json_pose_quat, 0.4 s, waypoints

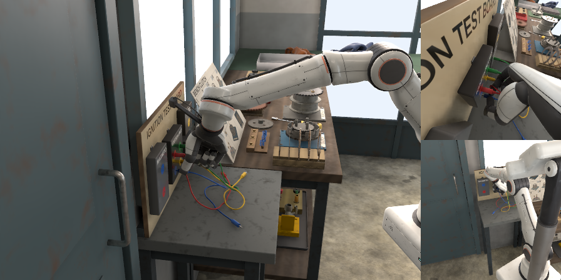R 762 -238 103, 44 4 -89, -40 -89 -24, 0, tips 24 52 155, 26 77 158, 9 64 90, -14 61 80, -31 59 73. Base. Camera 868 906 724, -14 -90 -41, -99 16 -1
{"arm": {"position": [0.762, -0.238, 0.103], "rotation": [0.073, -0.947, 0.226, -0.217], "gripper": 0.000, "thumb": [0.024, 0.052, 0.155], "index": [0.026, 0.077, 0.158], "middle": [0.009, 0.064, 0.090], "ring": [-0.014, 0.061, 0.080], "little": [-0.031, 0.059, 0.073]}, "base": [0.000, 0.000, 0.000]}

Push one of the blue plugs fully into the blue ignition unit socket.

{"arm": {"position": [0.767, -0.239, 0.104], "rotation": [0.070, -0.950, 0.219, -0.212], "thumb": [0.027, 0.072, 0.144], "index": [0.030, 0.058, 0.145], "ring": [-0.015, 0.061, 0.080]}}
